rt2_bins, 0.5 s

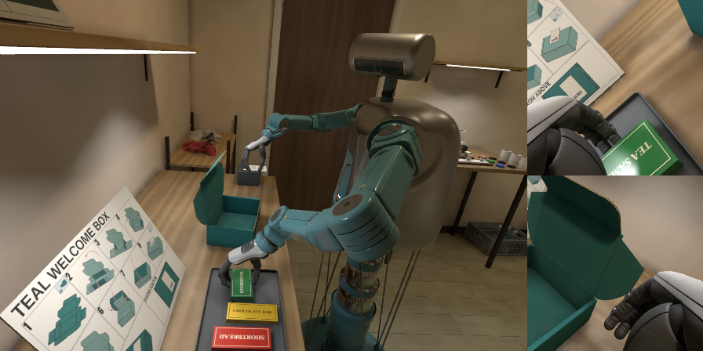R 469 -156 173, -12 32 -94, 94 35 0, 28, tips 15 25 124, 21 69 126, 4 69 125. L 389 332 26, 0 0 -100, -96 -28 0, 54, tips 15 -11 125, 21 -79 125, 4 -80 125. Base. Camera 245 977 611, 15 -92 -38, -98 -19 7

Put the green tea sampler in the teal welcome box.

0 128 128 128 128 128 128 179 128 128 128 128 128 128 128 128 128 147 107 189 128 128 121 151 128 128 128 128 128 128 128 128 128 128 128 128
